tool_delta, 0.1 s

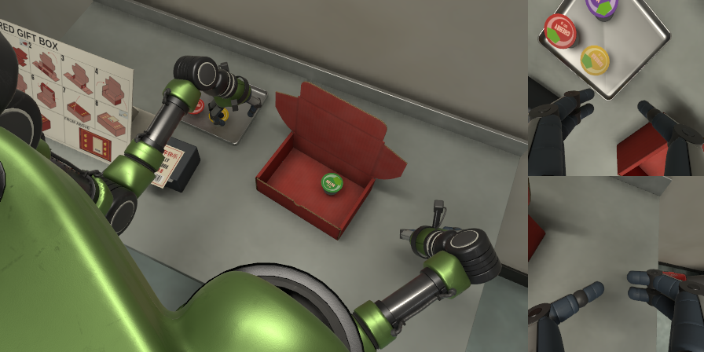R 360 1025 374, 35 82 45, 93 -29 -21, 28, tips 0 -23 129, 12 22 130, -12 22 130. L -97 1039 707, -1 99 12, 98 -2 18, 60, tips 0 39 145, 12 -38 147, -12 -38 146. Base. Camera 1147, -2 89 45, 100 2 0

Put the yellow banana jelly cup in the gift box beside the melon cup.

R500500500500500500499t500500499i500500500m500500500 L546464516501489494501t500500500i500500500m500500500 B500500500
